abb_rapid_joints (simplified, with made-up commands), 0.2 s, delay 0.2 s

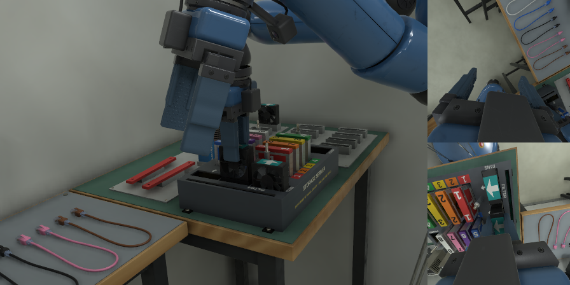R joints -52 36 57 0 -93 -128, 426 226 112, 0 0 -100, 0 100 0, 24. L joints 50 0 131 0 -111 0, 321 503 236, 22 26 -94, 77 -64 0, 94. Torso joints 830. Base. Camera 48 850 352, 54 -79 -29, -84 -55 -7
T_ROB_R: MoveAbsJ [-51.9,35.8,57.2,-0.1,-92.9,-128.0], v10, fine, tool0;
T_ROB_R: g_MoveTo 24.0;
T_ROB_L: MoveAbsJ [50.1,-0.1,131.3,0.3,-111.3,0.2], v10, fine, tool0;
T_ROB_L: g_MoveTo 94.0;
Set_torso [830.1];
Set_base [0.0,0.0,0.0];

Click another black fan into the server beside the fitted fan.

T_ROB_R: MoveAbsJ [-51.9,37.1,49.3,0.0,-86.5,-128.0], v200, fine, tool0;
T_ROB_R: g_MoveTo 0.0;
T_ROB_L: MoveAbsJ [50.0,0.2,130.8,0.2,-111.2,0.3], v10, fine, tool0;
Set_base [-0.1,-0.1,0.0];
